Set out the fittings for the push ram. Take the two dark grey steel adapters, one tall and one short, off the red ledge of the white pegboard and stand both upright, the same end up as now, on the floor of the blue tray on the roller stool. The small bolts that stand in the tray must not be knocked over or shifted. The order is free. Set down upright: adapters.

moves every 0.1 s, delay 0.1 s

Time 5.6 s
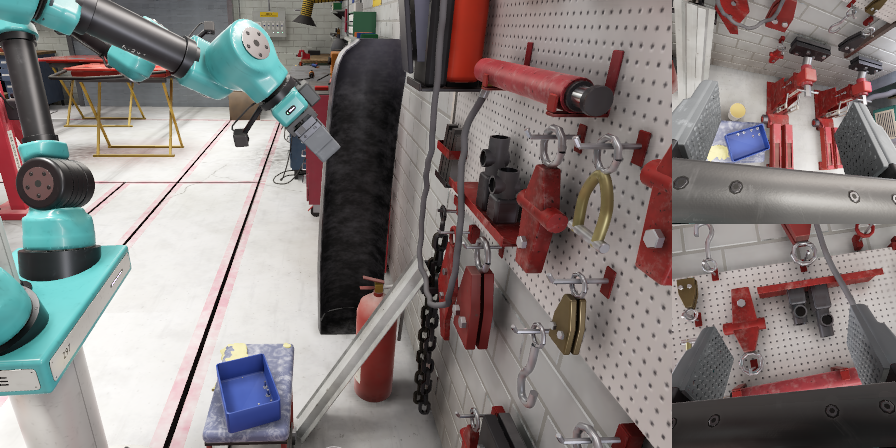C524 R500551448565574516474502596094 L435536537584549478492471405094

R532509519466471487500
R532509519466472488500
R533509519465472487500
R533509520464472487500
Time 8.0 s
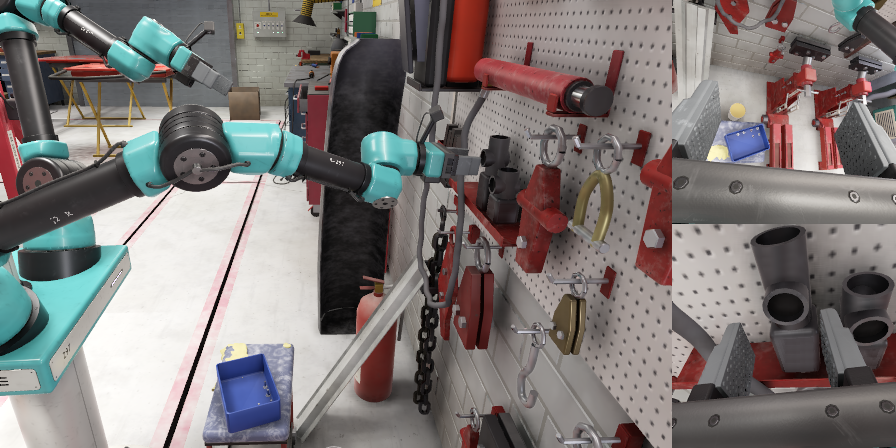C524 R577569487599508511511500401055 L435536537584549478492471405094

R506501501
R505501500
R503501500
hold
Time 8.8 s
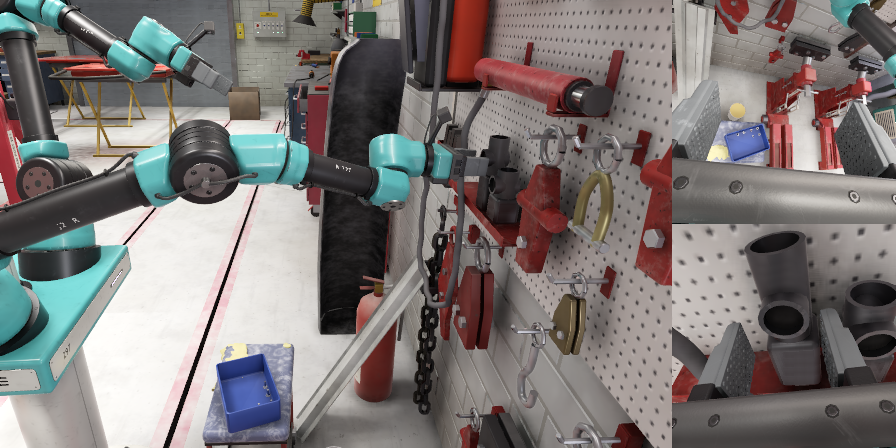C524 R582570487599507511511500401055 L435536537584549478492471405094

R520501500
R519501503
R513500502
R506500502
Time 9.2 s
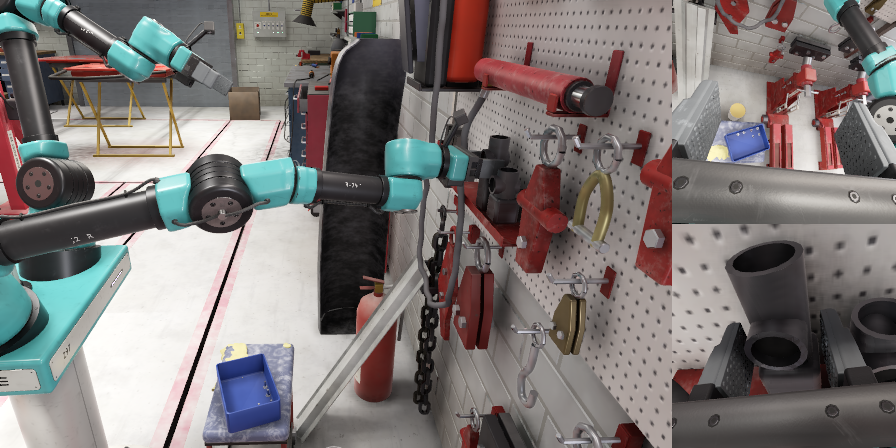C524 R589570487599508512512500401055 L435536537584549478492471405094

R502500501
hold
R500500500500500499460
R500500500500500500460
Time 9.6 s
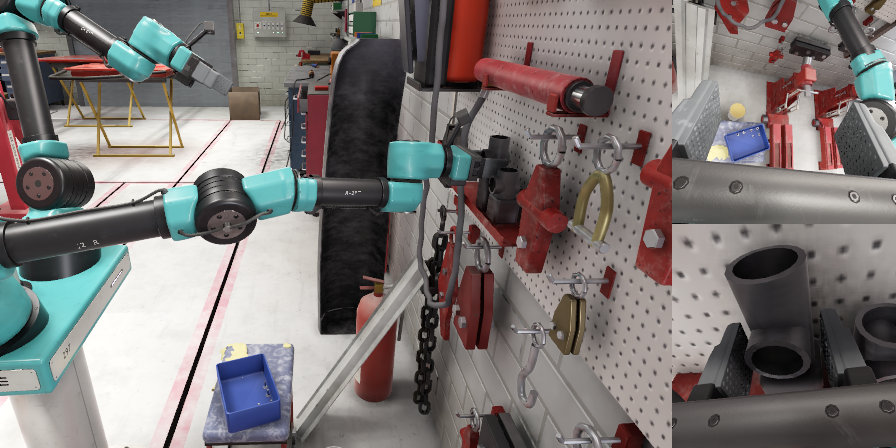C524 R590570488599507512512500401052 L435536537584549478492471405094

R500500499500500500460
R500499500501500500460
R500499500500500500490
R499495500500500500490
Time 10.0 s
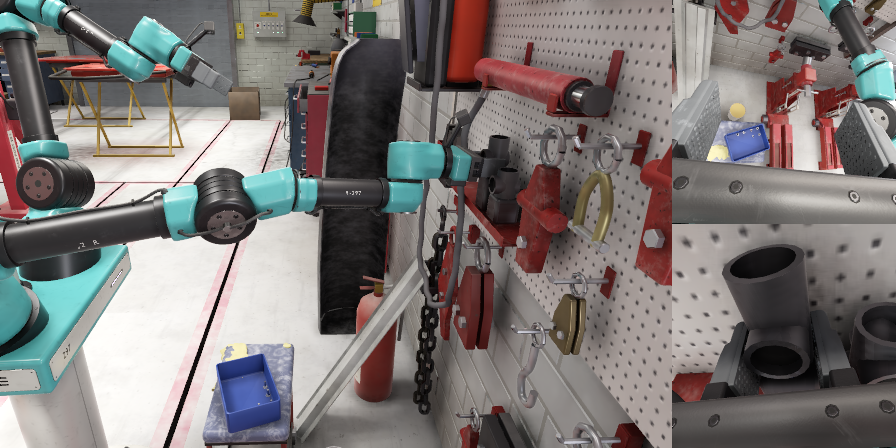C524 R590570487599507512512500401041 L435536537584549478492471405094

R497489499500500500490
R495483499
R495483499
R497489500
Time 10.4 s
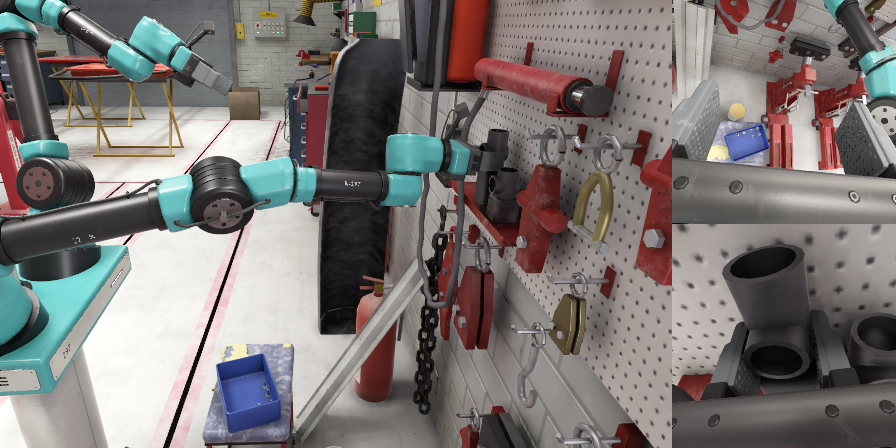C524 R588566487599508512512500401041 L435536537584549478492471405094

hold
hold
R500498500500500499500
hold
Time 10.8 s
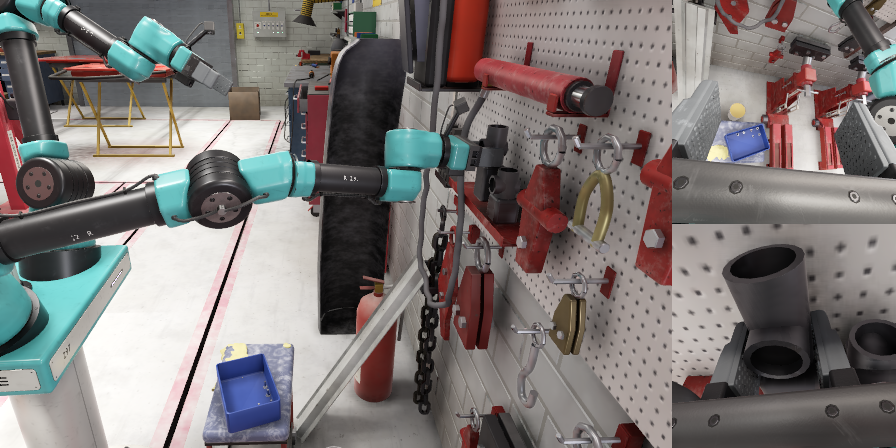C524 R588565487599507512512500401041 L435536537584549478492471405094

hold
R492499499
R482498497
R472496494
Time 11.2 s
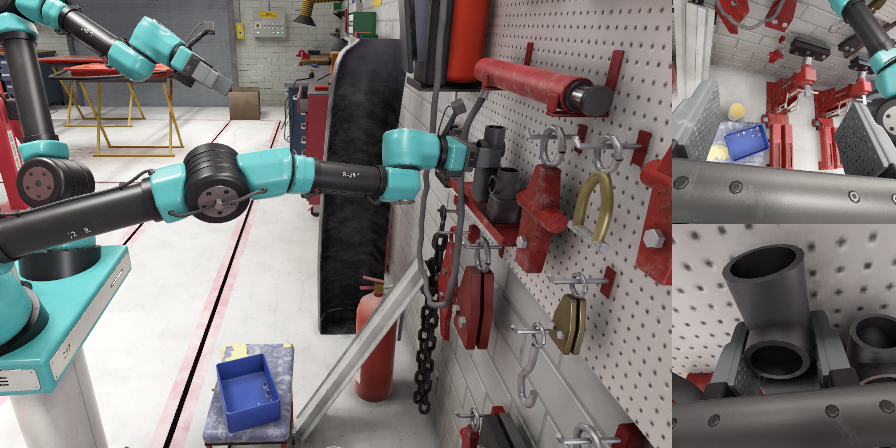C524 R584565487599507511511500401041 L435536537584549478492471405094

R466498495
R459498494
R452501494500501500500
R448507494500503500500
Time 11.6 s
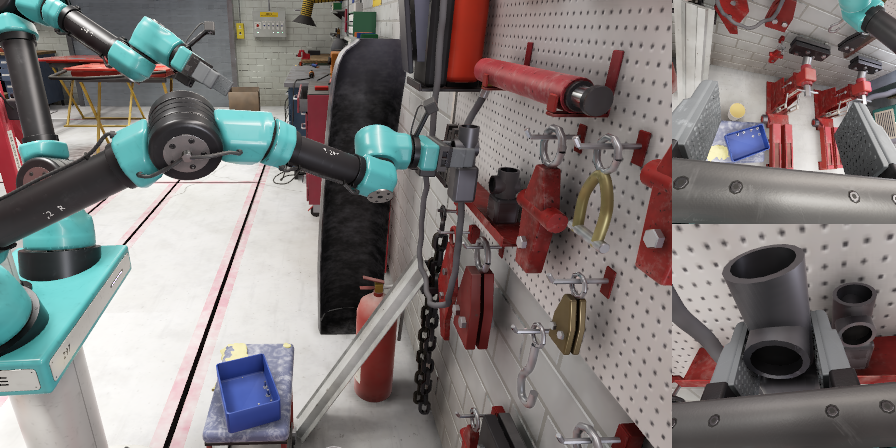C524 R570565485599507512512500401041 L435536537584549478492471405094

R450515496500505500500
R454523497500507499500
R456530499500509499500
R459535499500511500500
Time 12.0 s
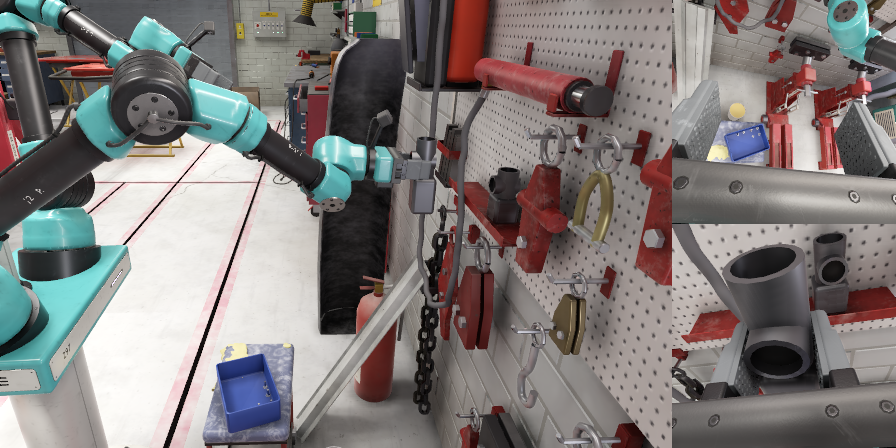C524 R546574483600507502502500400041 L435536537584549478492471405094

R462538499500512500500
R462540500500512500500
R462541501500512500500
R462540500500513499500
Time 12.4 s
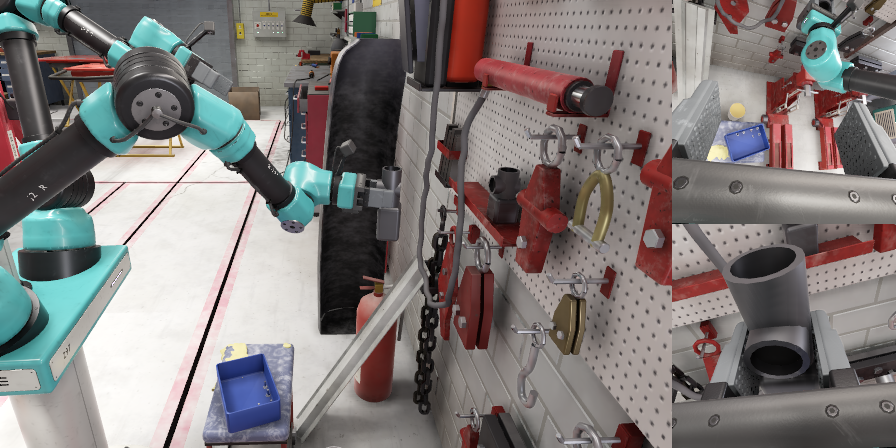C524 R532589483599507487487500401041 L435536537584549478492471405094

R462540500500513499500
R463540500500512500500
R462540501500512500500
R462540500500512500500
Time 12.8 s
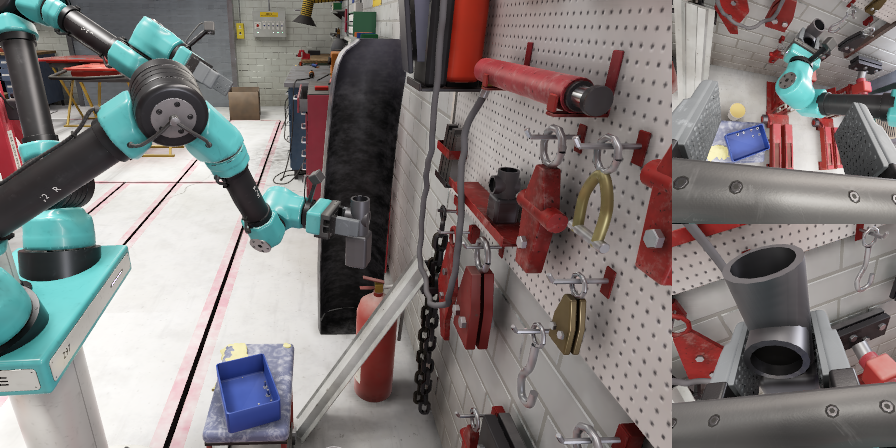C524 R514608484594507467467500406041 L435536537584549478492471405094

R461540501500512500500
R461540500500513500500
R460541501500513500500
R460541500499512500500
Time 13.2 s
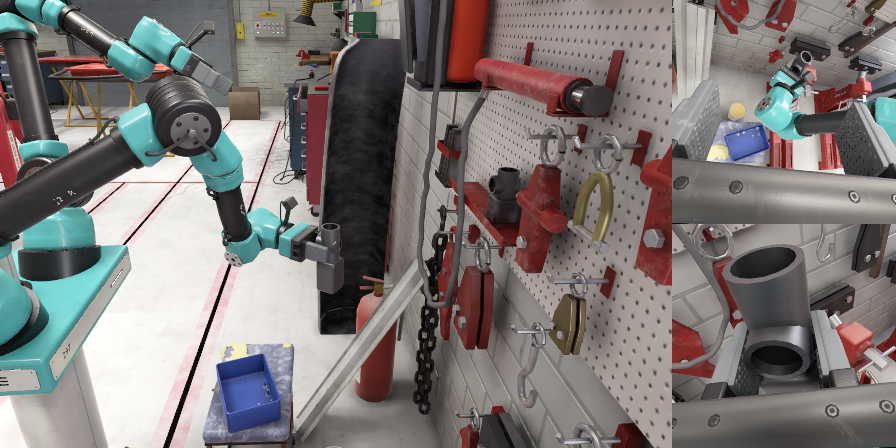C524 R499623484588507453453500412041 L435536537584549478492471405094

R461539500499512499500
R461539501500512500500
R461540501500513500500
R461540500500513500500
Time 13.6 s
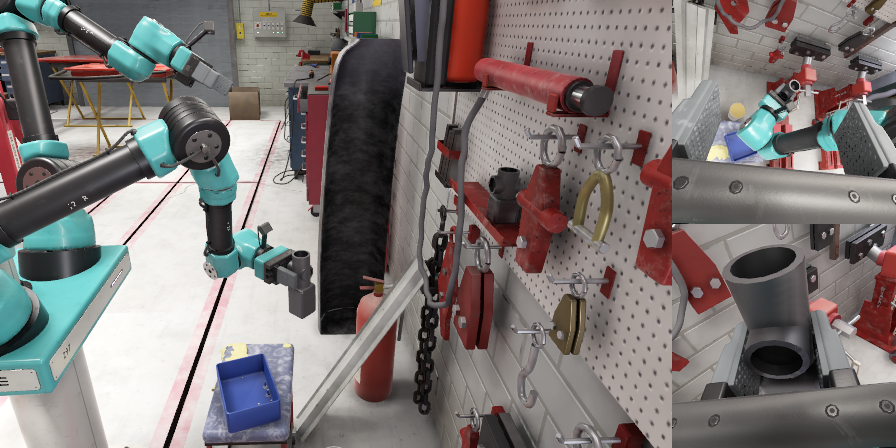C524 R481643484577507436436500423041 L435536537584549478492471405094

R460540501500512500500
R460539501499512500500
R459540501499512500500
R460540500500512500500
